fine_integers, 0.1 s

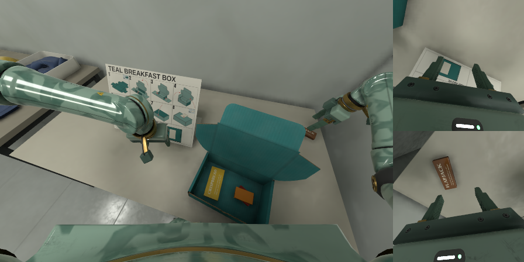R 518 -519 103, 16 17 -97, -76 65 -1, 75. L 398 145 126, 20 0 -98, 0 100 0, 69. Base. Head 0 54. Camera 152 -1 550, 58 0 -81, 0 -100 0
51838,-51858,10342,-12282,26535,1251,7475,39830,14491,12630,-28,29399,-10,6944,0,0,0,-7,9512

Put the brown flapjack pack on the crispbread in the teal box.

51876,-56556,8884,-12286,26559,1098,7475,39829,14526,12623,-29,29403,-8,6944,14,-18,4,0,9508
